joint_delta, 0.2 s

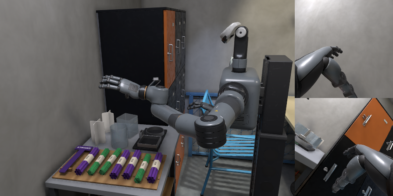R joints -20 101 -68 137 -89 -85 145, 292 -271 62, 78 1 -62, 62 0 78, 96, tips 17 -13 122, 29 106 123, 6 107 125, -18 107 121. L joints 15 87 -22 134 -17 -56 141, 588 245 358, 87 -32 -36, -48 -59 -65, 96, tips 17 29 114, 31 -122 114, 6 -123 115, -20 -123 111. Torso joints 607. Base. Camera 74 1252 663, 32 -90 -30, -95 -32 -4

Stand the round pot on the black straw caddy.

R499505500504501498501500t500500500 L599466411511615451421500t500490504i499510506m500509506r501508506 T498
